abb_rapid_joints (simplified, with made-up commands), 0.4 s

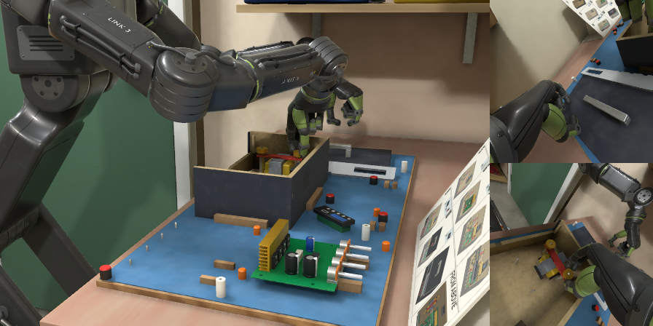R joints 59 18 -63 75 89 -76 -61, 477 0 92, 0 1 -100, -27 96 1, 22, tips 12 29 123, 24 65 125, 6 68 125, -9 40 59, -22 40 53. L joints 34 37 -26 82 66 -59 -29, 582 241 86, 13 -12 -98, -75 63 -17, 11, tips 18 -28 106, 18 -66 108, 6 -43 74, -10 -40 66, -22 -39 60. Torso joints 444. Base. Camera 500 -1087 390, -12 95 -29, 99 12 -1
T_ROB_R: MoveAbsJ [58.6,18.5,-63.1,74.6,89.4,-76.3,-61.0], v10, fine, tool0;
T_ROB_R: g_MoveTo 22.4;
T_ROB_R: Set_thumb [12.0,29.1,123.4];
T_ROB_R: Set_index [24.0,64.9,124.8];
T_ROB_R: Set_middle [6.3,68.2,125.4];
T_ROB_R: Set_ring [-9.5,39.7,58.7];
T_ROB_R: Set_little [-21.6,39.7,53.2];
T_ROB_L: MoveAbsJ [34.3,36.7,-25.5,81.7,65.9,-58.9,-28.8], v10, fine, tool0;
T_ROB_L: g_MoveTo 11.3;
T_ROB_L: Set_thumb [17.6,-28.5,106.0];
T_ROB_L: Set_index [17.9,-66.3,108.2];
T_ROB_L: Set_middle [5.8,-43.2,74.5];
T_ROB_L: Set_ring [-9.7,-40.1,65.8];
T_ROB_L: Set_little [-21.6,-39.1,59.7];
Set_torso [443.8];
Set_base [0.0,0.0,0.0];

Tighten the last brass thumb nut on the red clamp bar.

T_ROB_R: MoveAbsJ [58.7,18.2,-63.1,73.9,89.6,-76.7,-61.7], v10, fine, tool0;
T_ROB_R: g_MoveTo 16.5;
T_ROB_R: Set_thumb [15.0,31.2,124.4];
T_ROB_R: Set_index [24.0,61.9,125.9];
T_ROB_R: Set_middle [6.3,63.2,125.4];
T_ROB_R: Set_ring [-9.5,39.7,65.7];
T_ROB_R: Set_little [-21.6,38.7,59.2];
T_ROB_L: MoveAbsJ [34.3,36.7,-25.5,81.6,65.9,-58.9,-28.9], v10, fine, tool0;
T_ROB_L: g_MoveTo 11.4;
T_ROB_L: Set_thumb [17.6,-28.4,106.0];
T_ROB_L: Set_index [18.3,-65.6,108.1];
T_ROB_L: Set_middle [5.8,-43.2,74.6];
T_ROB_L: Set_ring [-9.7,-40.2,65.7];
T_ROB_L: Set_little [-21.4,-39.1,59.7];
Set_base [0.0,0.1,0.0];
